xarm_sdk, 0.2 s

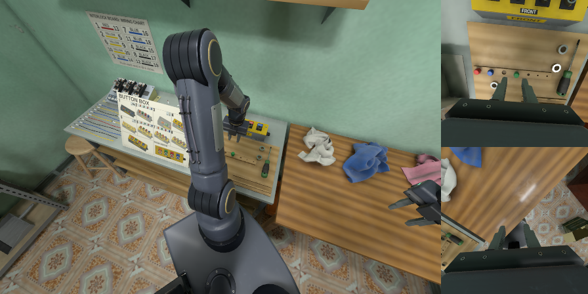R 523 -117 1036, 0 0 -100, -8 -100 0, 39. L 306 442 916, 0 1 -100, 64 -77 -1, 31. Base. Head 60 55. Camera 8 63 1532, 29 49 -82, 86 -50 0
right.set_servo_cartesian([522.9, -117.5, 1036.5, -179.9, 0.0, -4.3])
right.set_gripper_position(302)
left.set_servo_cartesian([305.5, 441.8, 915.7, -179.7, -0.4, 39.8])
left.set_gripper_position(240)
base.move(0.0, 0.0, 0.0)
head.move(59.7, 55.2)

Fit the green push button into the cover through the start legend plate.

right.set_servo_cartesian([523.2, -117.5, 1036.3, -179.8, 0.0, -4.3])
left.set_servo_cartesian([295.4, 423.0, 887.8, -179.8, 0.0, 39.7])
base.move(-0.2, 0.0, 0.0)
